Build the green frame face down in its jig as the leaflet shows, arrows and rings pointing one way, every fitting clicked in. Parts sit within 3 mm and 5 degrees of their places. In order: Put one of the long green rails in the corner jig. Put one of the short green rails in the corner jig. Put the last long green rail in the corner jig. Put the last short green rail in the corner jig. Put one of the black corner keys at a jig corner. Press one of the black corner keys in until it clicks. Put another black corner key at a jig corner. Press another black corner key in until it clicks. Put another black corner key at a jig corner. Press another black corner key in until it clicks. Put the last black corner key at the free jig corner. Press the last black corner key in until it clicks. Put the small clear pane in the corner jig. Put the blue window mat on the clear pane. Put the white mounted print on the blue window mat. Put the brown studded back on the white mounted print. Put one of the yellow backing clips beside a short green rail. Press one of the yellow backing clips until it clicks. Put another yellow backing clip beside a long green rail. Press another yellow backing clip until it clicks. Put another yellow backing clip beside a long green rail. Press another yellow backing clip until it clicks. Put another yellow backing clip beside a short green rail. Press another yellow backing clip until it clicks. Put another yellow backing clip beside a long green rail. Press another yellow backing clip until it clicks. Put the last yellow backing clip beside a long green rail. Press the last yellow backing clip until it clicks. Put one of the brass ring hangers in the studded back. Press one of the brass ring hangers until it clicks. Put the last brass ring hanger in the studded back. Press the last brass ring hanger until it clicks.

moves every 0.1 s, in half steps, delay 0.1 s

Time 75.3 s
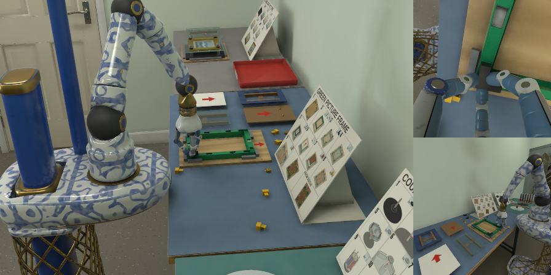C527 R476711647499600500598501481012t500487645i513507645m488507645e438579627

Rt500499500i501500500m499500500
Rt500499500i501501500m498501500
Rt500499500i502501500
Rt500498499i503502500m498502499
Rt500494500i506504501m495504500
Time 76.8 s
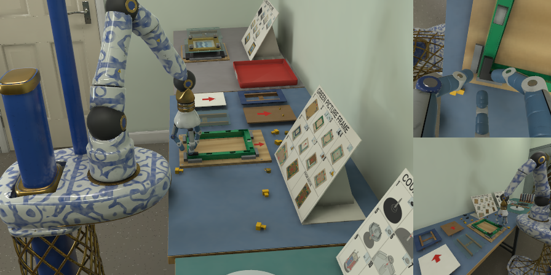C527 R475706646500600500598500480030t500477647i520512647m480511646e435576623

R491512493
R497514499
R500514500
R502512499
R500514500i501501501
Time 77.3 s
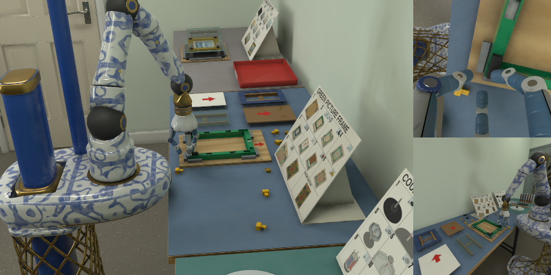C527 R473709644500600500598500480029t500477647i519511645m480511646e435576623

R500518500i502501502
R499522498i503502503
R499524496498498501500i505503505
R497526497i506504506
R497526497497500503500i508505508
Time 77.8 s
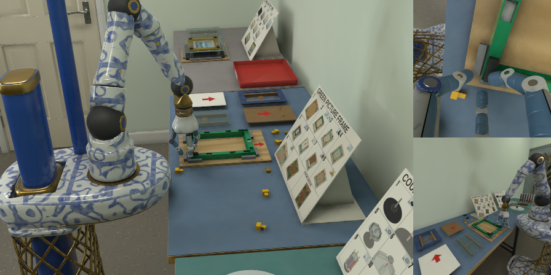C527 R474710644501600501598499480026t500477647i516508641m480511646e436577624

Ri509506510
R493524494i511507511
Ri513509512
Ri515510512
R493518494i516510512
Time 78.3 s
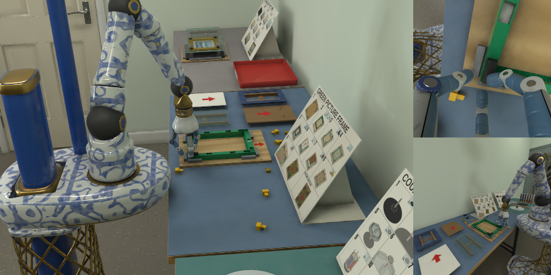C527 R474710645502600502598499480025t500477647i514508641m480511646e437577624

R495504493
R495488493i517510510
R499472496
R500460500i513507504
R500458500i497498497
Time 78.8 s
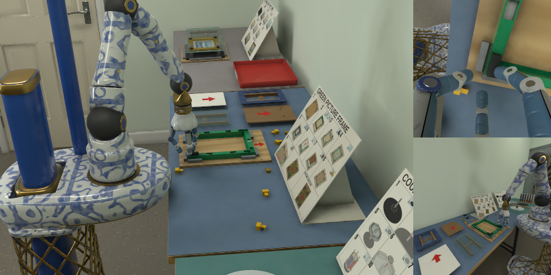C527 R473706644501600501598500480036t500477647i527516652m480511646e434575621

R500470500i491494495
Ri491494495
R500498500i495497497
hold
hold
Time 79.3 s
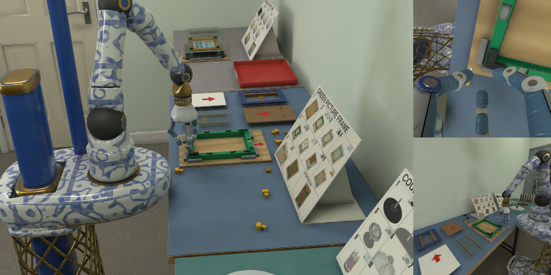C527 R473700644500600500598500480031t500477647i521512647m480511646e431572616

B501502500
B502507500
B504514500
R501500502 B506522500
B507530500
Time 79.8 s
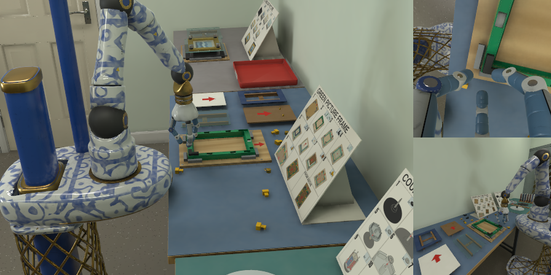C527 R474700650500600500598500480030t500477647i521512647m480511646e433572622

B509537500
B511542500
B512547500
B513551500
B514553500
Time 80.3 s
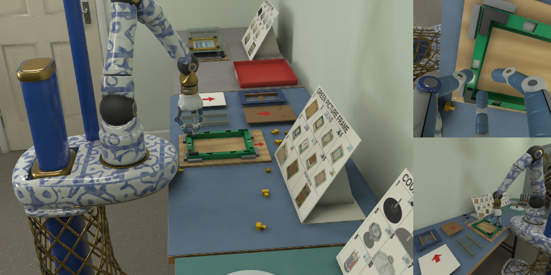C527 R478700671500600500598500480030t500477647i521512647m480511646e435572640

B515555500
B514555500
B514555500
B514553500
B513549500
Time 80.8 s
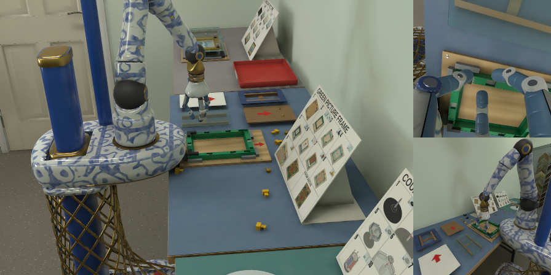C527 R482700701500600500598500480030t500477647i521512647m480511646e440572671

B511544500
B510539500
B509534500
B507527500
B505519500
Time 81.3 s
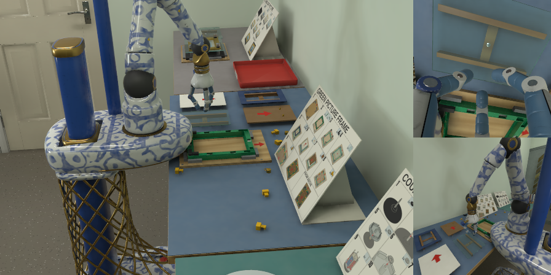C527 R487700725500600500598500480030t500477647i521512647m480511646e445572697

B503511500
hold
hold
hold
hold
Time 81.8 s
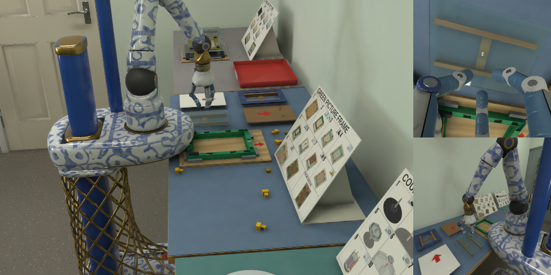C527 R487700727500600500598500480030t500477647i521512647m480511646e445572700

R520500490500502500500
R543500478500506500500
R562500466500510500500
R573500460500510500500
R584498456500512500500
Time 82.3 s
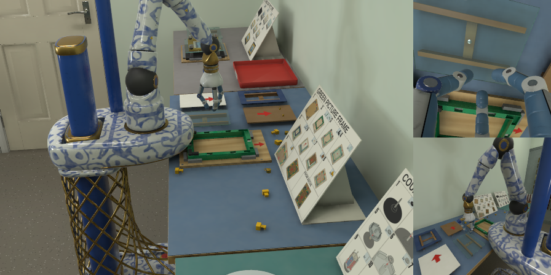C527 R497700722500600500597500475030t500477647i521512647m480511646e449573700

R591498453500512500500
R594500450499514498500
R594500450499514498500
R594498450499512498500
R594498450499512498500
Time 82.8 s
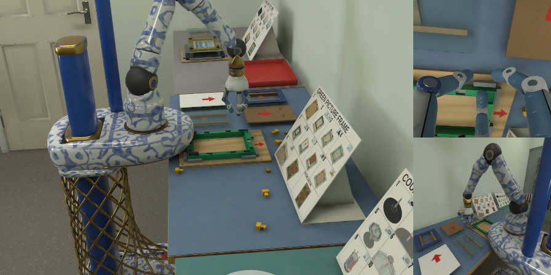C527 R522700709499600500593501464030t500477647i521512647m480511646e464578702

R596500449499514498500
R594500450499514498500e561536503
R594498450499514498500e561540498
R594498450499514498500e563542491
R594500450501514497500e565546486
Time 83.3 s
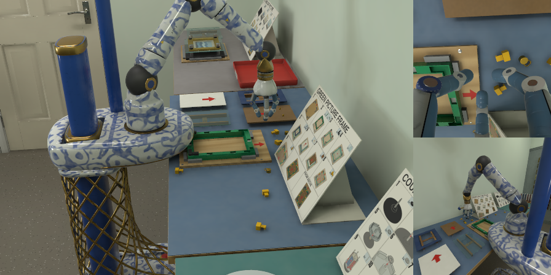C527 R548700695499600500588501452030t500477647i521512647m480511646e481587702

R595504452501512497500
R591512453499512498500
R586522455499512498500
R571536463501512497500
R552546474501510497500
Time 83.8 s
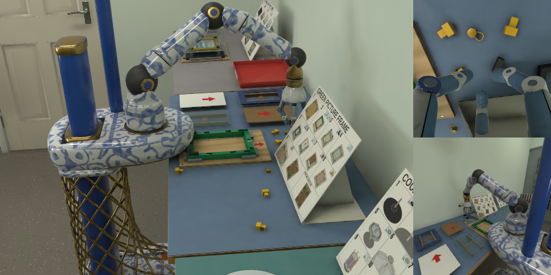C527 R572704682499600500582501442030t500477647i521512647m480511646e499602697

R530546484499508498500
R514540493499506498500
R504522499
R501506502
hold
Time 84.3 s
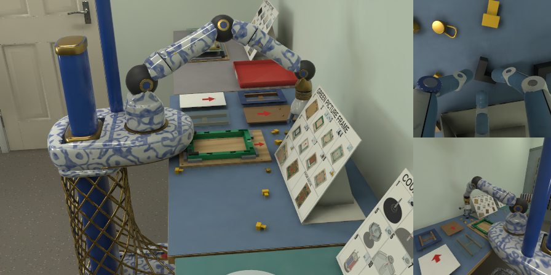C527 R578713679499600500578501438030t500477647i521512647m480511646e507613693

hold
R500500500
hold
hold
hold
R501500502
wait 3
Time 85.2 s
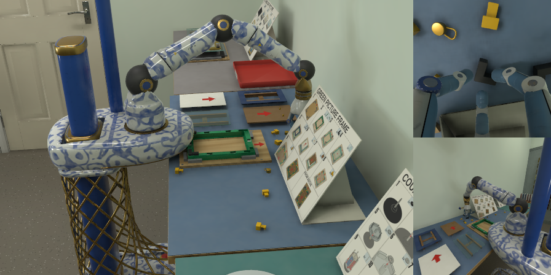C527 R578713679499600500578501438030t500477647i521512647m480511646e507613694

R497510499
R496522500499502498500
R496524500
R497518499
R499510498
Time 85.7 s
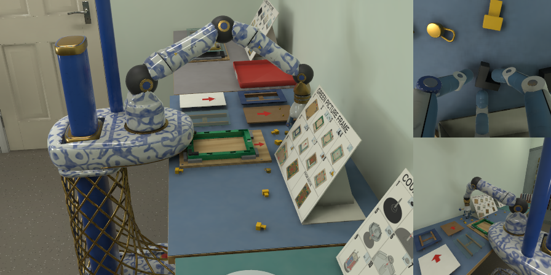C527 R578717679500600500578500437030t500477647i521512647m480511646e507614694

hold
R500500500
hold
Rt500504500i497498500m502499500
Rt500506500i495497500m504498500
Rt500506500
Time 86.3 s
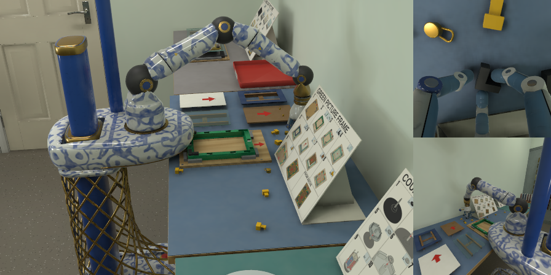C527 R578718679500600500578500437025t500481647i518510647m482511646e508614694

Rt500505500i495497500m504498500
Ri496498500m504498500
Rt500506497i493496497m506496497
Rt500512493i485492491m514491492
Rt500513493i485491490m514491491
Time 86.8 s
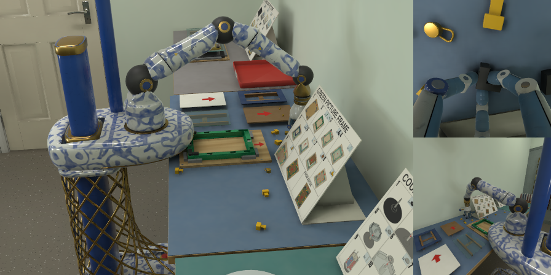C527 R578718679500600500578500437015t500486647i514508647m486509646e508614694

R500496500t500510495i488492493m512493493
R497478499t500511494i488491492m513492492
R495458498500496500500t500512494i486491492m514491492
R487456494500474500500i486491491
R479462491500450500500t500513493m515490491
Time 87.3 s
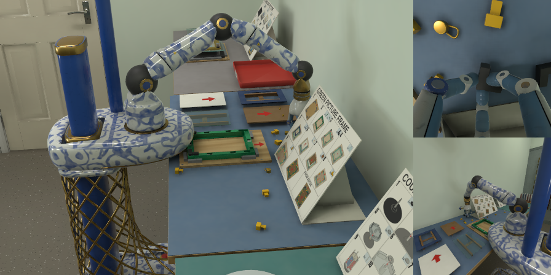C527 R577712679501600500580500440013t500487646i512507645m487508645e506611694

R472470487500438500500t500514493i485490490m516490490e481460488
R467476487499436503500t500516491i483488488m518488488
R465482485499434503500t500518490i480487486m521487486
R461486482500432500500t500519489i479486485m522487485
R461488482500434500500
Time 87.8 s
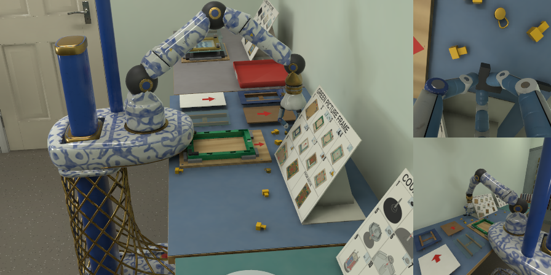C527 R569706675501600500600499495012t500487646i512507645m487507645e501600690

R461490482499434503500
R461494482499434503500
R461498481498434501500
R461498481500434500500
R461498482501432502500
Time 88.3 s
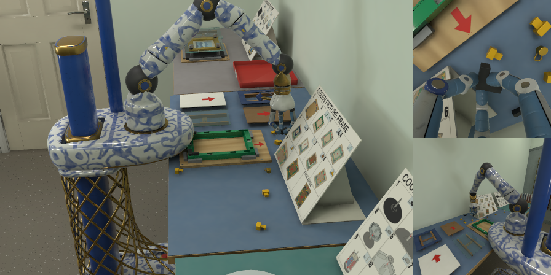C527 R558704671501600500584499555012t500487646i512507645m487507645e495590682

R461500481499432503500
R463500480498434501500i480486486m521487486e483480478
R462500478500434500500
R459500475501436502500
R447500467499454503500
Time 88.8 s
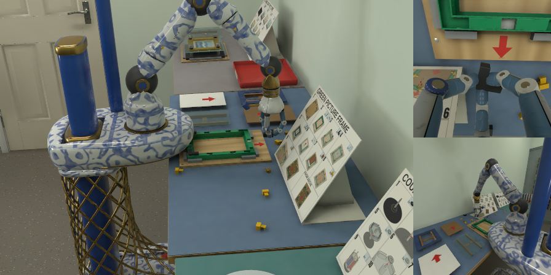C527 R547704665501600501535499594012t500487646i512507645m488507645e490584674

R434500456498474501500
R433502452
R443506455501498502500t500513494i487489492m514491492
R462516467m513492492
R480522480
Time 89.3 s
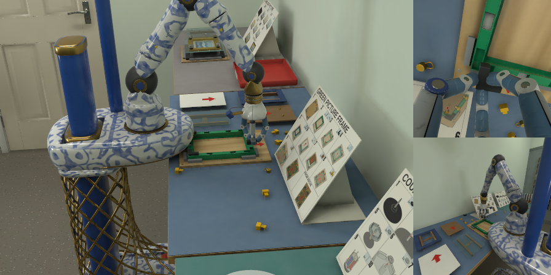C527 R532705654500600501518499598013t500486646i513507645m487507645e482578666

R491516493t500513493i488490492
R497506499m511492493
Rt500512494i489491493m511493494
Rt500511494m510493494
R500500500498502501500i490491493
R502508499498508501500
